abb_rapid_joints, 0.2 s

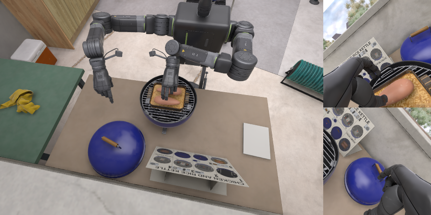R joints 120 77 -99 99 96 -68 3, 491 -394 303, 0 0 -100, 94 34 0, 57, tips 15 -2 124, 15 96 126, 7 44 74, -10 40 66, -22 39 59. L joints 109 -3 -89 104 55 -102 105, 429 -124 278, 23 0 -97, -97 -3 -23, 49, tips 15 -15 125, 24 -79 126, 6 -79 126, -10 -40 66, -21 -39 59. Torso joints 242. Base. Camera 858 -40 973, -44 -12 -89, -20 98 -3
T_ROB_R: MoveAbsJ [120.5,76.8,-98.8,99.0,96.4,-68.0,3.2], vmax, fine, tool0;
T_ROB_R: g_MoveTo 57.2;
T_ROB_R: Set_thumb [14.8,-2.4,124.5];
T_ROB_R: Set_index [15.0,95.7,125.9];
T_ROB_R: Set_middle [6.6,43.9,73.9];
T_ROB_R: Set_ring [-9.6,40.0,65.8];
T_ROB_R: Set_little [-21.5,39.4,59.4];
T_ROB_L: MoveAbsJ [108.6,-3.4,-89.2,104.1,54.8,-101.9,105.3], vmax, fine, tool0;
T_ROB_L: g_MoveTo 49.0;
T_ROB_L: Set_thumb [15.2,-14.9,124.9];
T_ROB_L: Set_index [24.0,-78.8,125.6];
T_ROB_L: Set_middle [6.5,-79.0,125.8];
T_ROB_L: Set_ring [-9.7,-40.1,65.6];
T_ROB_L: Set_little [-21.2,-38.6,59.3];
Set_torso [242.4];
Set_base [0.0,0.0,0.0];

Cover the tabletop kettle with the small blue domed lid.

T_ROB_R: g_MoveTo 77.6;
T_ROB_R: Set_thumb [13.8,-17.4,120.5];
T_ROB_R: Set_index [17.0,111.7,118.9];
T_ROB_R: Set_middle [4.6,55.9,97.9];
T_ROB_R: Set_ring [-10.6,41.9,80.8];
T_ROB_R: Set_little [-20.5,38.4,65.4];
T_ROB_L: MoveAbsJ [108.5,-3.4,-89.2,104.1,54.7,-101.9,105.3], vmax, fine, tool0;
T_ROB_L: g_MoveTo 48.4;
T_ROB_L: Set_thumb [15.2,-15.2,124.9];
T_ROB_L: Set_index [24.0,-79.0,125.7];
T_ROB_L: Set_middle [6.4,-78.4,125.3];
T_ROB_L: Set_ring [-9.8,-39.7,65.1];
T_ROB_L: Set_little [-20.5,-38.5,58.7];
Set_base [0.0,0.1,0.0];
